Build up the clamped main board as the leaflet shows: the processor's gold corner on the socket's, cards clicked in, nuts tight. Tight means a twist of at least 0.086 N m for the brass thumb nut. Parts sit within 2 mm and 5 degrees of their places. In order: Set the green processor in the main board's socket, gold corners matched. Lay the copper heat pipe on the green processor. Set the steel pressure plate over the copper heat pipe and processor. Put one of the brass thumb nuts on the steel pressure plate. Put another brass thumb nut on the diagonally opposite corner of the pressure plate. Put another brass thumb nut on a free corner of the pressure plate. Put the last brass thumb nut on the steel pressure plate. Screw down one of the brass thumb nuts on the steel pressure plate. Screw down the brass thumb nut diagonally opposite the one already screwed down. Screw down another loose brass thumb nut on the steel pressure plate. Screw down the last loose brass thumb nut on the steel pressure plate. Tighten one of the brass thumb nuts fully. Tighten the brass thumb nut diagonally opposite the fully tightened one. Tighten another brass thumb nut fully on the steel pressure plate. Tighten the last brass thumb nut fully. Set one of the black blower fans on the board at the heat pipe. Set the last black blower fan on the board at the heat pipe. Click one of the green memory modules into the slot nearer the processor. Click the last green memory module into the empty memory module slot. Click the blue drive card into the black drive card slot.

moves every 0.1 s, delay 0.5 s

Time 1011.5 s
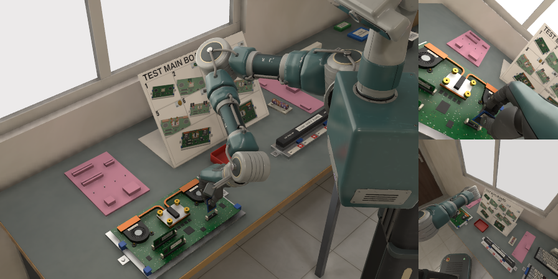C538 R497726475495600505436493576000t515542623i523553625m507553625r490543556l478542551e504655530

R502502498503499503500e495500491
hold
hold
hold
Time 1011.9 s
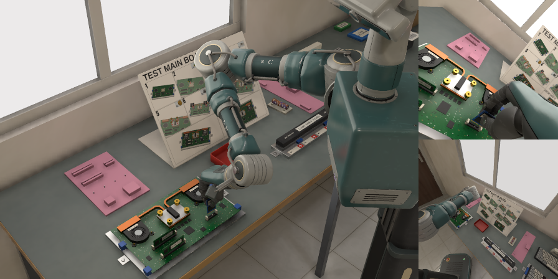C538 R497727475492599508435488575000t515542623i523553625m507553625r490543556l478542551e503656528

R501502499500499500500
R501505499
R501508499
R501508499
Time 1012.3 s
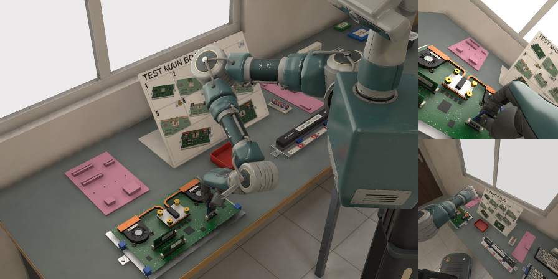C538 R497728475487598512434482573000t515542623i523553625m507553625r490543556l478542551e500657524

R501509499
R501510499
R502511499
R502510498
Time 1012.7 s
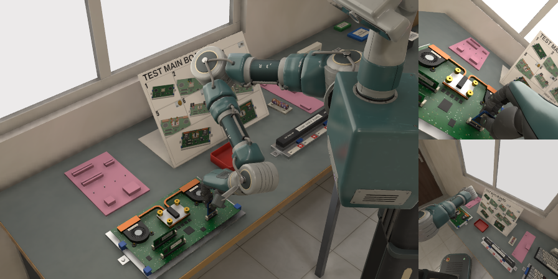C538 R497729475487598512433482572000t515542623i523553625m507553625r490543556l478542551e501658524

Rt506538476m498480488
R501510499
hold
hold
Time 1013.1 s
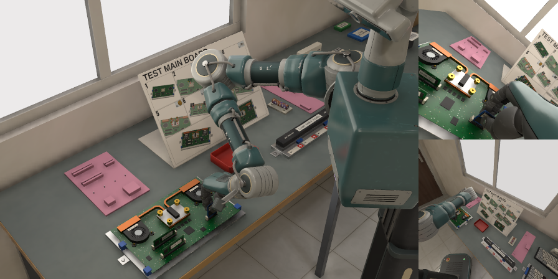C538 R497732475487598512433482572000t515543623i523553625m507553625r490543556l478542551e501659523

R501508500
R501506500
R500504500
R500501500e499496498
R501499500e500497499
R501498499e500498500
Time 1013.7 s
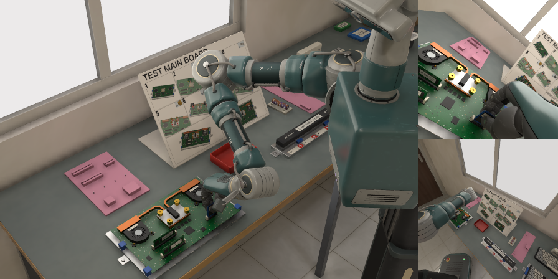C538 R497732474486598512434482572000t515543623i523553625m506554625r490543556l478542551e501660523

hold
hold
hold
Rt503521490i498489495m499489494
